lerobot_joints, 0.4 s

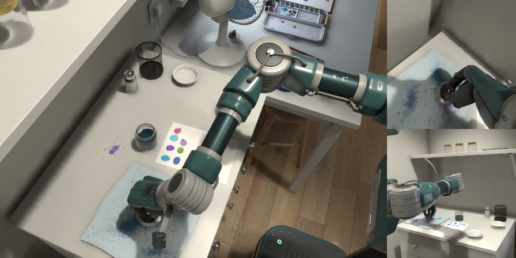R joints 92 1 -104 86 -125 76 -86, 560 168 37, -1 0 -100, 100 -1 -1, 11, tips 16 33 124, 21 56 125, 4 61 125, -12 54 122, -28 56 109. Torso joints 659. Camera 373 377 816, 19 -52 -84, -92 -38 3
{"j1.pos": 92.4, "j2.pos": 1.3, "j3.pos": -104.0, "j4.pos": 86.0, "j5.pos": -124.6, "j6.pos": 75.6, "j7.pos": -86.0, "grip.pos": 11, "thumb_x.pos": 15.6, "thumb_y.pos": 32.9, "thumb_z.pos": 123.7, "index_x.pos": 21.3, "index_y.pos": 56.1, "index_z.pos": 124.6, "middle_x.pos": 3.9, "middle_y.pos": 61.0, "middle_z.pos": 125.5, "ring_x.pos": -12.5, "ring_y.pos": 53.9, "ring_z.pos": 121.9, "little_x.pos": -27.9, "little_y.pos": 55.6, "little_z.pos": 109.5, "t1.pos": 659.1}

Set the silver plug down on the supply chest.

{"j1.pos": 92.2, "j2.pos": 1.4, "j3.pos": -104.1, "j4.pos": 86.0, "j5.pos": -124.8, "j6.pos": 75.5, "j7.pos": -85.9, "grip.pos": 0, "thumb_x.pos": 15.3, "thumb_y.pos": 42.0, "thumb_z.pos": 120.8, "index_x.pos": 20.3, "index_y.pos": 53.1, "index_z.pos": 123.6, "middle_x.pos": 4.3, "middle_y.pos": 54.9, "middle_z.pos": 122.6, "ring_x.pos": -12.5, "ring_y.pos": 53.8, "ring_z.pos": 121.9, "little_x.pos": -27.9, "little_y.pos": 55.5, "little_z.pos": 109.5, "t1.pos": 659.1}
